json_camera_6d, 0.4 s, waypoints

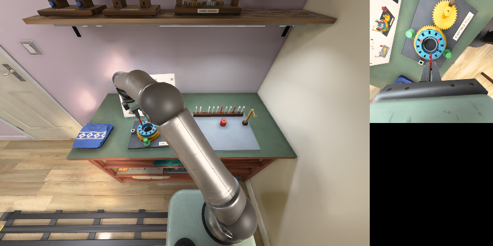R -272 -42 709, 0 64 77, 60 61 -51, 4. Base. Head 0 50. Camera 724, 0 -64 -77
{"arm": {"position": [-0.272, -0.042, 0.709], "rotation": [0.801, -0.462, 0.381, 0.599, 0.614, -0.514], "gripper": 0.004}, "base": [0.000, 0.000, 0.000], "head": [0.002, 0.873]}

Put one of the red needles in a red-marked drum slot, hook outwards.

{"arm": {"position": [-0.296, -0.013, 0.728], "rotation": [0.832, -0.424, 0.357, 0.555, 0.640, -0.532], "gripper": 0.000}, "base": [0.000, 0.000, 0.000], "head": [0.001, 0.873]}
